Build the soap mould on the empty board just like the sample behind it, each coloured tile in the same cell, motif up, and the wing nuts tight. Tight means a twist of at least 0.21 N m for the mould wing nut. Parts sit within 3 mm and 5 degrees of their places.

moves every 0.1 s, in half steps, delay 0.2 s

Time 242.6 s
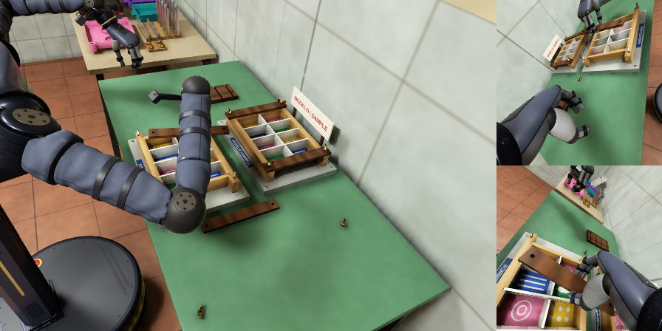C543 R466666463500600500480500598031t515521624i524568626m506568625r490542556l478542551e476641364 L405659540500600501405500533030t515476624i524430625m506431625r490460566l478461560e304620551

R448518566501478499500
R462520549500484500500
R475520529501490501500
R488518513
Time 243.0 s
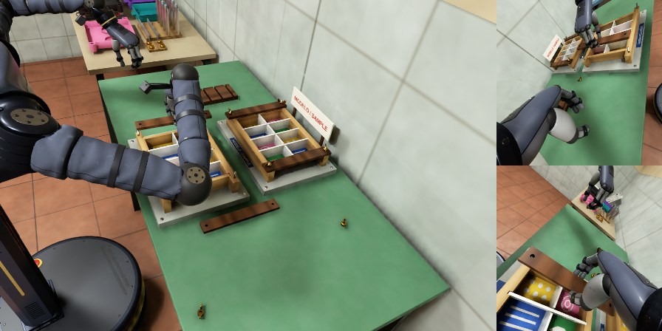C543 R452669480500600500462500592031t515521624i524568626m506568625r490542556l478542551e477644384 L405659540500600501405500533030t515476624i524430625m506431625r490460566l478461560e304620551

R496510504
hold
hold
hold
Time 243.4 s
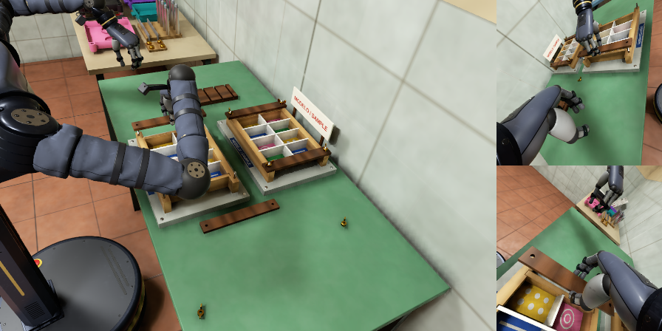C543 R449673484500600500458500591031t515521624i524568626m506568625r490542556l478542551e476646389 L405659540500600501405500533030t515476624i524430625m506431625r490460566l478461560e304620551

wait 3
R500508500
R499514501501500501500
R499514501
R501512501
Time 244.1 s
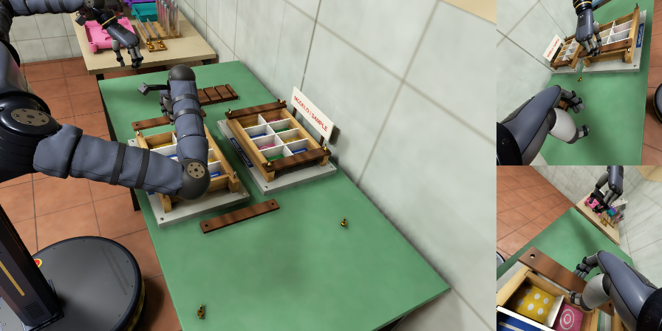C543 R449674485500600500458500591031t515521624i524568626m506568625r490542556l478542551e476647389 L405659540500600500405500533030t515476624i524430625m506431625r490460566l478461560e304620551

R500512500
R500510500
hold
hold
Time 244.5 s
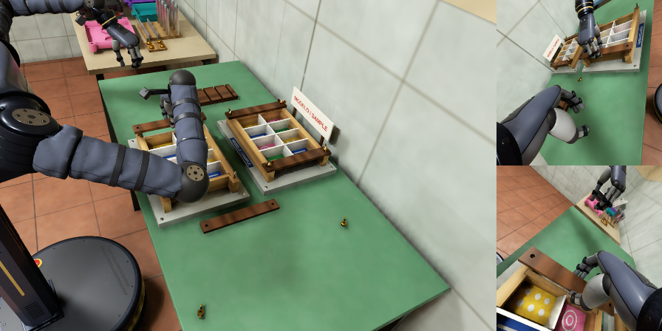C543 R449677485499600501458499591031t515521624i524568626m506568625r490542556l478542551e475648388 L405659540500600500405500533030t515476624i524430625m506431625r490460566l478461560e304620551

hold
R499500499
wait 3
R500506500
R500512500
R500512500
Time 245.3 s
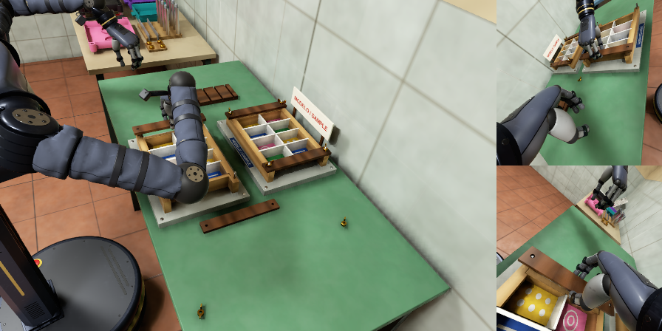C543 R449678485499600501458499591031t515521624i524568626m506568625r490542556l478542551e475649388 L405659540500600500405500533030t515476624i524430625m506431625r490460566l478461560e304620551

R500506503
R500504500
R498502496
R500504497
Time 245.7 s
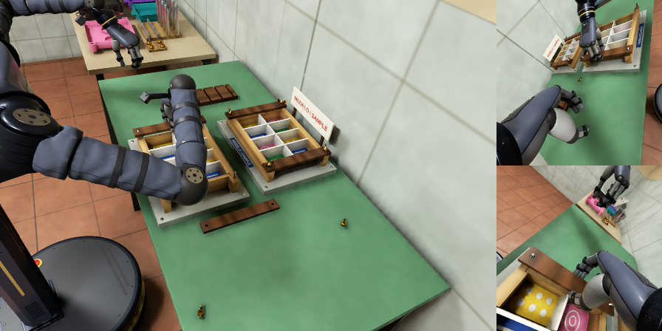C543 R449680485499600501458499591031t515521624i524568626m506568625r490542556l478542551e475650388 L405659540500600501405500533030t515476624i524430625m506431625r490460566l478461560e304620551

R500506500
R500508500
R500508500t500510498i500496499m499495498
Rt500503500i500499500m500498500
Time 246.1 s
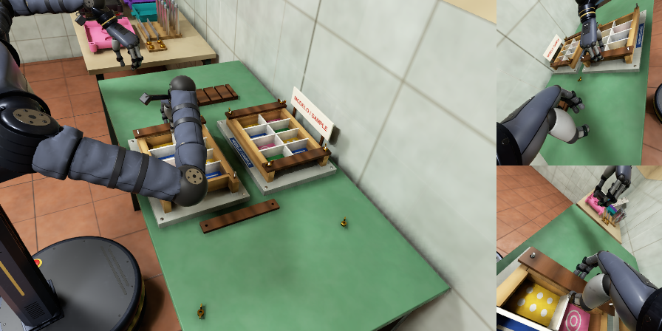C543 R449681485499600501458499591031t515521624i524568626m506568625r490542556l478542551e474650387 L405659540500600501405500533030t515476624i524430625m506431625r490460566l478461560e304620551

Rt500499500i500501500m500501500
Rt500498500i500502500m500502500
Rt500497500i500503500m500503500
Rt500496500i500504500m500504500
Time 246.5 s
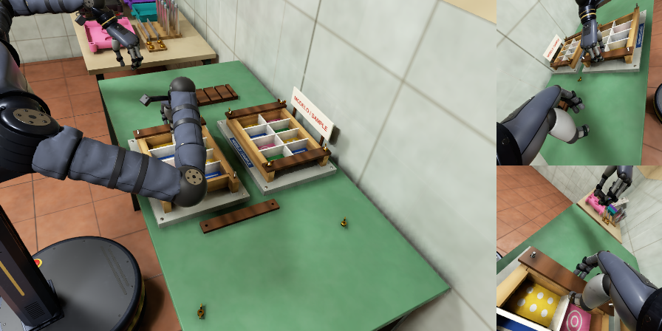C543 R449682485499600501458499591034t515520624i524569626m506569625r490542556l478542551e474651387 L405659540500600501405500533030t515476624i524430625m506431625r490460566l478461560e304620551

R500502500t500493500i500508500m500507500r500500503l500499504
Rt500493500m500506500r500499504l500499503
Rt500493500r500500505l501498506
Rr500500504l500499503
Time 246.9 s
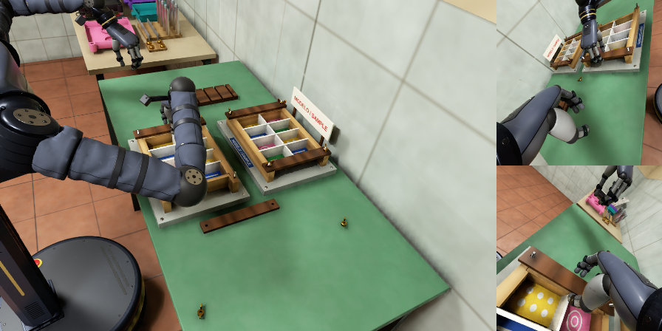C543 R448682485499600501458499591045t515516624i524576626m506575625r490542558l478541553e474651387 L405659540500600500405500533030t515476624i524430625m506431625r490460566l478461560e304620551

Rr500500503l500500503
Rr500500502l500500502
Rt500498501r500500502
Rt500499501l501500501
Rt500500501l501500501
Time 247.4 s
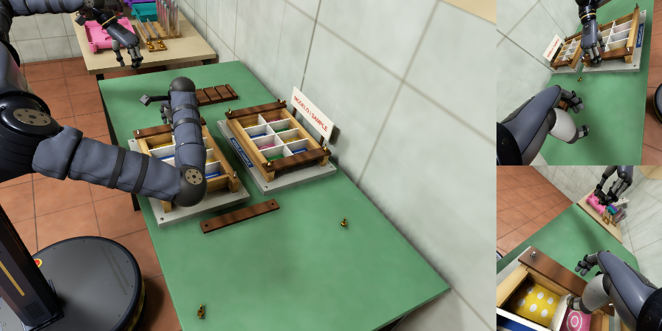C543 R448682485499600501458499591052t515511624i524578626m506578625r490542563l478540558e474651387 L405659540500600501405500533030t515476624i524430625m506431625r490460566l478461560e304620551

Rt500501500r500499501
hold
Rt500501500r500499501
Rt500502500r500499501
Re511474494
Re520448494
Rt500503500e520440494
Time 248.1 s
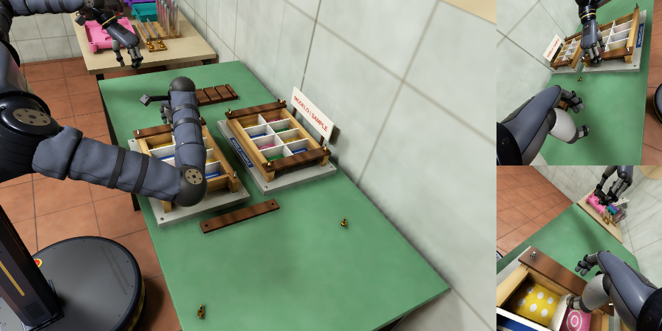C543 R448682485499600501458499591052t515511625i524578626m506578625r490540566l479539559e474651388 L405659540500600501405500533030t515476624i524430625m506431625r490460566l478461560e304620551

R500502500e517440497
R500502500501498501500t500503500e514442500
Rt500503500e513438498
Rt501504500e510436501
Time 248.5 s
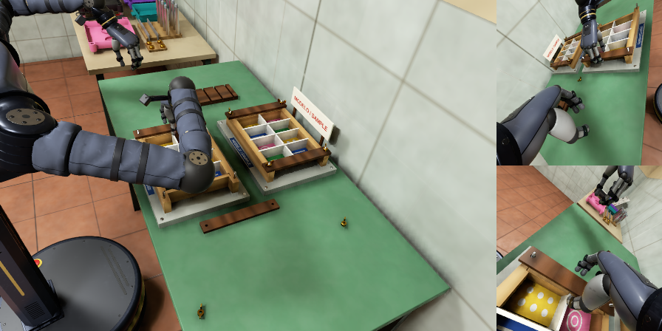C543 R448682485499600500457499591051t515512625i524578626m506578625r490540566l479539559e479638387 L405659540500600501405500533030t515476624i524430625m506431625r490460566l478461560e304620551

Rt501504499e507440501
Re503454506
hold
hold
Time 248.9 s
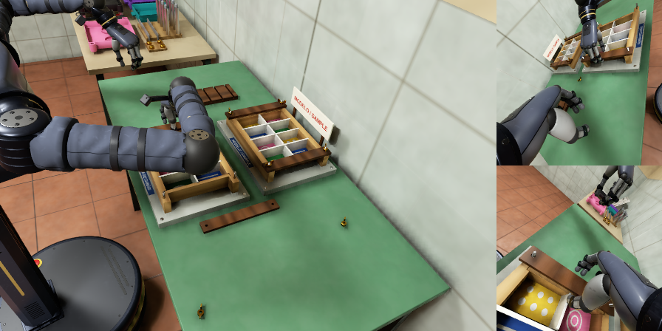C543 R449682485499600500457499590049t515514624i524578626m506578625r490540566l479539559e481624387 L405659540500600501405500533030t515476624i524430625m506431625r490460566l478461560e304620551

Rt500501500
hold
Rt500500501
R501490499500502500500
R503466497500504500500t499499501
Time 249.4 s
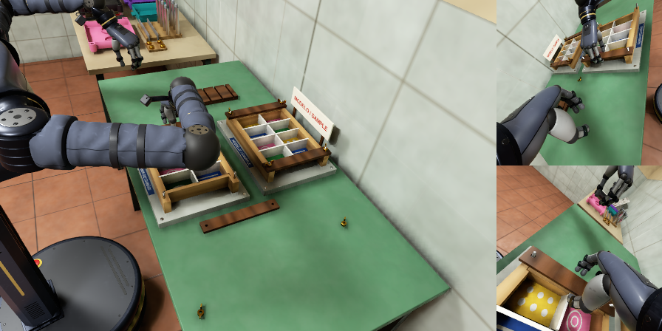C543 R448682485499600501457499590048t515515624i524578626m506578625r490540566l479539559e481622388 L405659540500600501405500533030t515476624i524430625m506431625r490460566l478461560e304620551

R507450493500510500500t499500500
R514458480500524500500t500501500e501464470
R522470471500534500500t500499500i500501500m500502500
R525480468500536500500t500499500
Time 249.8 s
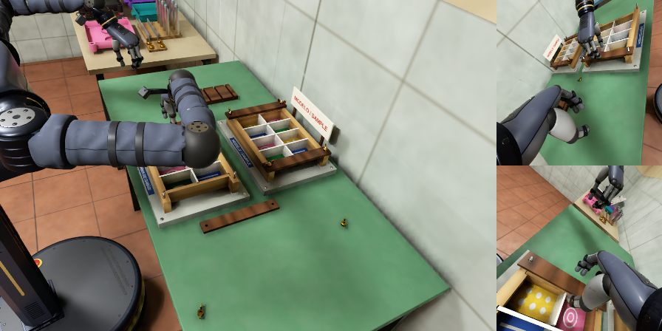C543 R450675483499600500463499593048t515515625i524578626m506578625r490540566l479539559e481619386 L405659540500600500405500533030t515476624i524430625m506431625r490460566l478461560e304620551

R525488468500536500500
R525492468500536500500
R526492470500538500500
R526490470500538500500
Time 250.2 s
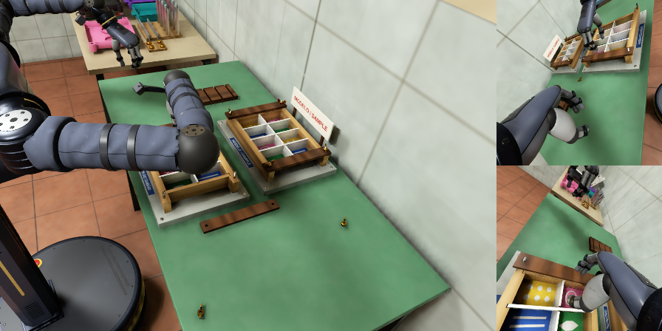C543 R455671476499600501490499599050t515514625i524579626m506579625r490540566l479539559e481613377 L405659540500600501405500533030t515476624i524430625m506431625r490460566l478461560e304620551

R525490468500538500500
R525492468499536499500
R525496468499536499500
R525496468500538500500
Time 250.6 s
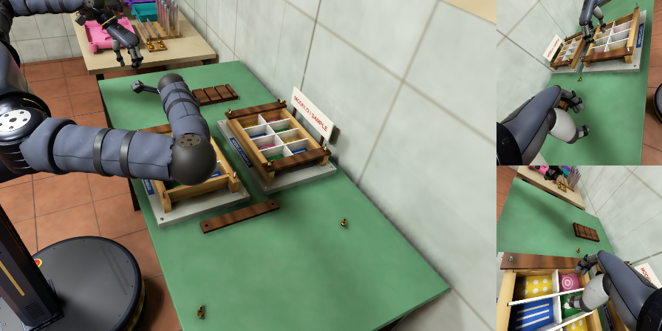C543 R461669469500600502519499598050t515514625i524579626m506580625r490540566l479539559e480612368 L405659540500600500405500533030t515476624i524430625m506431625r490460566l478461560e304620551

R523496470500538500500e495494482
R523496470500536500500e495492482
R525496468499536499500
R526496470497536500500
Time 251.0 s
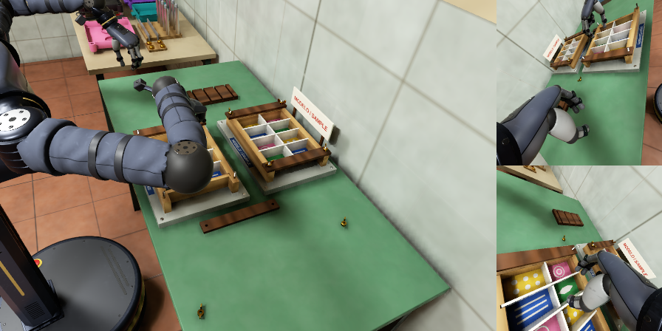C543 R466668462500600502546499589050t515514625i524579626m506580625r490540566l479539559e478612363 L405659540500600500405500533030t515476624i524430625m506431625r490460566l478461560e304620551

R526494470500536500500
R525494468500538500500
R525496468497538500500
R523496470499536499500
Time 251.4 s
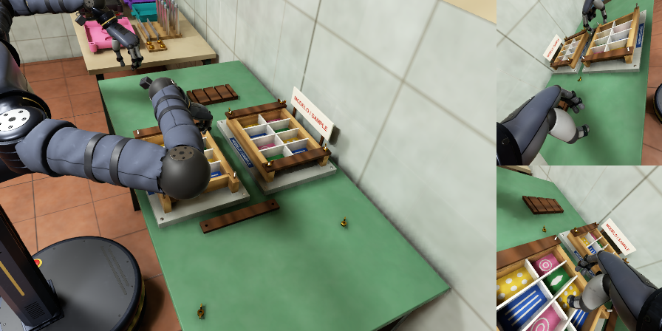C543 R472667455500600502569499572050t515514625i524579626m506580625r490540566l479539559e477612359 L405659540500600500405500533030t515476624i524430625m506431625r490460566l478461560e304620551

R523494470500536500500
R525494468500536500500e497494494
R526496470499538499500e500490497
R526496470497538500500
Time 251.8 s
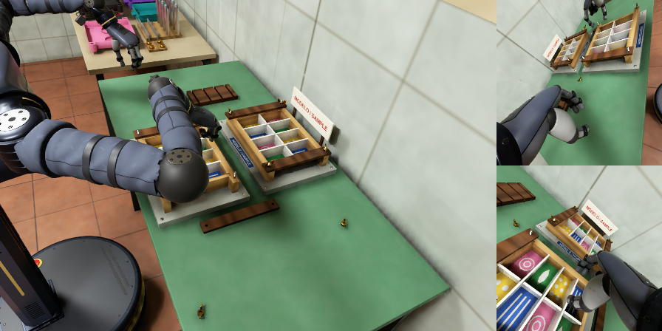C543 R477666448500600501587499549050t515514625i524579626m506580625r490540566l479539559e477612357 L405659540500600500405500533030t515476624i524430625m506431625r490460566l478461560e304620551

R523496470499536501500
R523494470500536500500
R525496468500538500500
R525496468500538500500
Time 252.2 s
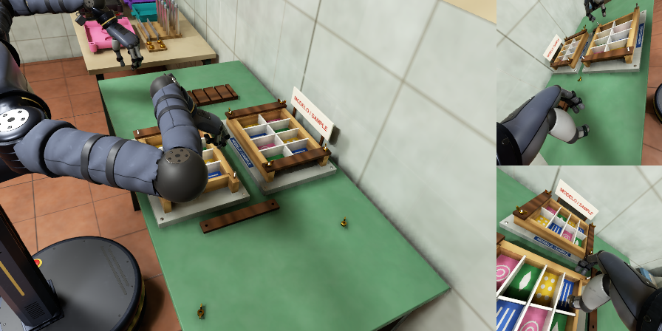C543 R483665441500600501597499523050t515514625i524579626m506580625r490540566l479539559e476611356 L405659540500600500405500533030t515476624i524430625m506431625r490460566l478461560e304620551

R526496470497536500500
R526498470497536500500
R523500470500536500500e499492501
R525502468500538500500e500494500
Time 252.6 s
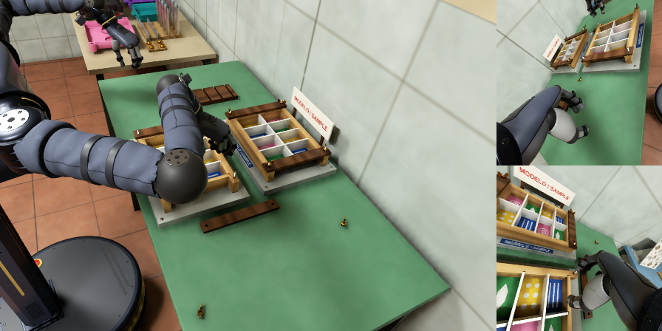C543 R488664434500600500600500494050t515514625i524579626m506580625r490540566l479539559e476611356 L405659540500600501405500533030t515476624i524430625m506431625r490460566l478461560e304620551

R525504468500538500500
R525508468500536500500
R526512470499536499500
R525518468497536500500
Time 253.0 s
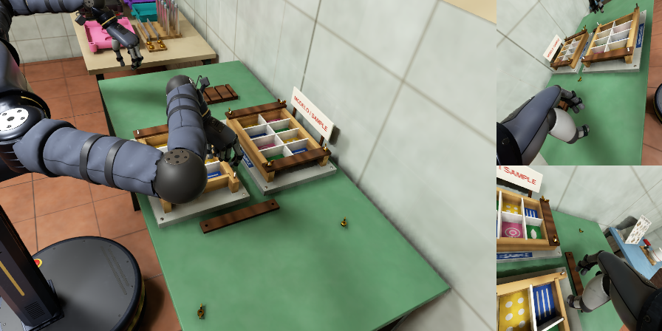C543 R494664427500600501594500466050t515514625i524579626m506580625r490540566l479539559e476611356 L405659540500600500405500533030t515476624i524430625m506431625r490460566l478461560e304620551

R525522468499538501500
R525524468500538500500
R525524468500536500500
R525522468500536500500e500500503
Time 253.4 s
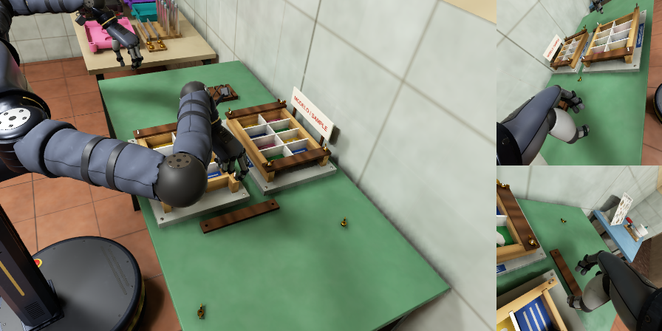C543 R500669420500600500580500440050t515514625i524579626m506580625r490540566l479539559e476613356 L405659540500600500405500533030t515476624i524430625m506431625r490460566l478461560e304620551

R523528470500536500500e500490503
R525538471500538500500e502500504
R523548473500534500500e503514506
R519558477499528499500
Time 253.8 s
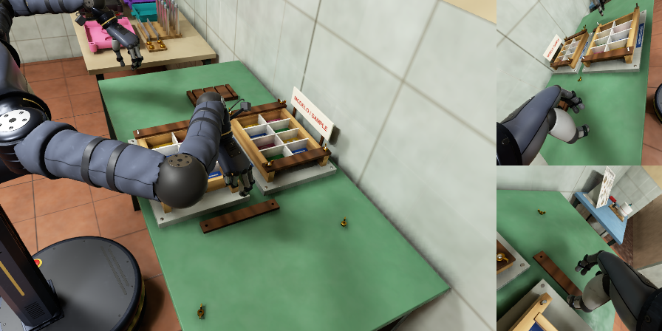C543 R505675413500600500560500420050t515514625i524579626m506580625r490540566l479539559e476613356 L405659540500600501405500533030t515476624i524430625m506431625r490460566l478461560e304620551

R514558483499520499500
R508542488500512500500
R504522496500506500500
R501508499
